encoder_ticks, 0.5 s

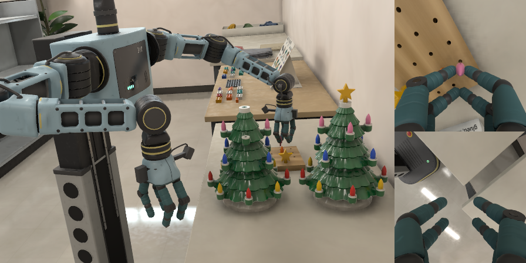R joints 82 94 -92 128 -96 81 -116, 344 -364 963, 0 0 -100, 87 -50 0, 38, tips 18 -27 131, 19 27 131, -19 27 131, -19 -27 131. L joints 73 62 -100 73 -91 64 87, 491 436 828, 0 0 -100, 25 97 0, 9, tips 19 12 130, 19 -13 130, -19 -7 128, -19 5 128. Torso joints 745. Base. Camera 690 -1040 1406, -33 88 -33, 94 32 -9
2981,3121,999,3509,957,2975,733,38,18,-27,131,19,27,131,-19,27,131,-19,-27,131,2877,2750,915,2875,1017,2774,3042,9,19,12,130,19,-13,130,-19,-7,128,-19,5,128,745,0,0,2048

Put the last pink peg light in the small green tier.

2981,3122,999,3509,956,2975,733,38,18,-27,130,19,27,131,-19,27,131,-19,-26,131,2930,2775,911,2984,992,2825,3115,0,19,7,128,19,-5,127,-19,-6,128,-19,4,128,745,0,0,2048
